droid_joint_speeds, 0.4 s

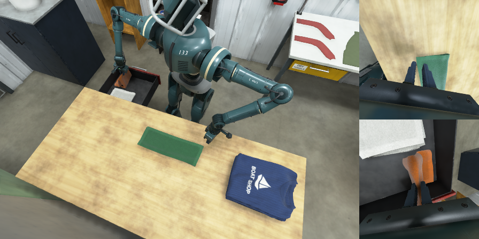R joints 67 90 -131 98 -133 35 20, 187 -577 782, 0 -28 -96, 36 -89 26, 11. L joints 43 99 -84 135 -125 51 139, 258 378 921, 17 0 -99, 99 0 17, 17. Torso joints 495. Base. Camera 652 517 1936, -34 -32 -88, -65 76 -3

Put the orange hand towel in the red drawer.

[-0.78, -0.27, 0.54, 0.09, -0.64, 0.27, 0.78, 0.95, 0.00, 0.00, 0.00, 0.00, 0.01, 0.00, 0.00, 0.85, -0.001, 0.000, 0.000, 0.000]
